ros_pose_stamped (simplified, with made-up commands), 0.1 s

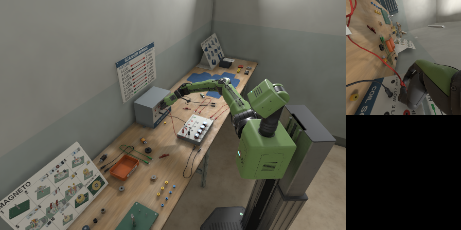R 503 -603 147, 67 -19 -72, 52 81 27, 1, tips 17 34 106, 19 57 108, 6 45 63, -10 43 56. Base. Camera 455 673 1059, -2 -79 -61, -100 3 -1
pose: {position: {x: 0.5027, y: -0.6029, z: 0.1470}, orientation: {x: 0.306, y: 0.875, z: 0.021, w: 0.373}}
gripper: {position: 0.0013}
thumb: {thumb_x: 0.0173, thumb_y: 0.0344, thumb_z: 0.1062}
index: {index_x: 0.0192, index_y: 0.0565, index_z: 0.1083}
middle: {middle_x: 0.0062, middle_y: 0.0447, middle_z: 0.0628}
ring: {ring_x: -0.0101, ring_y: 0.0434, ring_z: 0.0557}
base: {forward: 0.0000, left: 0.0000, turn_left: 0.000}

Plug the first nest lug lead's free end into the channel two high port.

pose: {position: {x: 0.5029, y: -0.6030, z: 0.1469}, orientation: {x: 0.306, y: 0.876, z: 0.022, w: 0.373}}
gripper: {position: 0.0000}
thumb: {thumb_x: 0.0181, thumb_y: 0.0432, thumb_z: 0.1014}
index: {index_x: 0.0204, index_y: 0.0473, index_z: 0.1026}
middle: {middle_x: 0.0062, middle_y: 0.0447, middle_z: 0.0629}
ring: {ring_x: -0.0101, ring_y: 0.0433, ring_z: 0.0558}
